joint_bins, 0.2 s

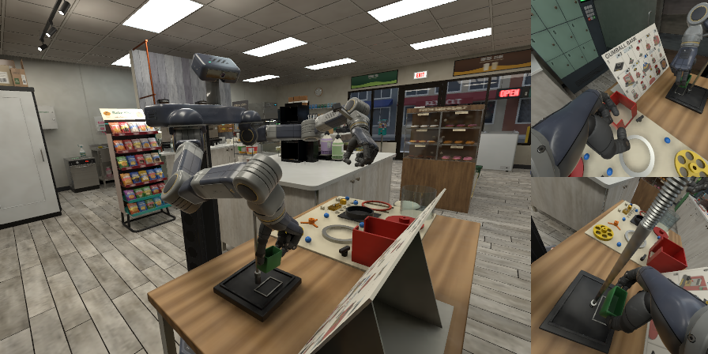R joints 45 71 -43 40 75 -113 -82, 514 -396 1009, -22 -5 -97, 21 97 -9, 51, tips 15 10 125, 23 77 125, 6 77 125, -10 42 56, -22 42 51. L joints 10 94 -72 43 105 -71 0, 626 -42 1161, -29 -30 -91, -76 65 3, 13, tips 17 -27 106, 18 -67 107, 6 -44 74, -10 -40 66, -21 -39 60. Torso joints 632. Base. Camera 769 -852 1314, -49 84 -22, 87 49 -4

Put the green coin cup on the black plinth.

126 123 124 116 123 133 110 98 128 128 128 128 128 128 128 128 128 128 128 128 128 128 128 128 128 128 128 128 128 128 35 128 128 128 128 128 128 128 128 128 128 128 128 128 128 128 128 128 128 128
